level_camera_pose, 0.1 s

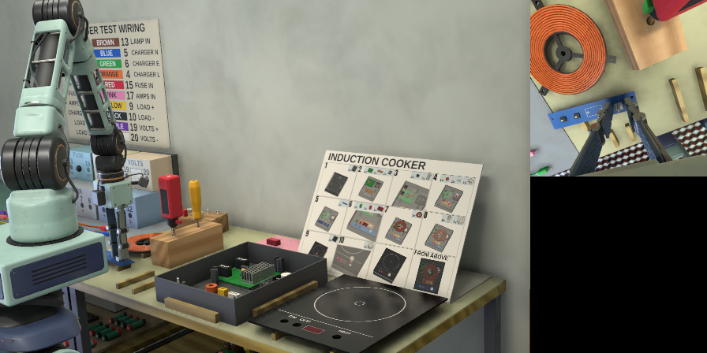R -410 568 1848, 0 100 0, 63 0 -78, 28. Base. Camera 613, -1 21 98, 100 7 0
R397642712500600500563500422028 B500500500

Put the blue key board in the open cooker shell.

R397644712500600500563500422028
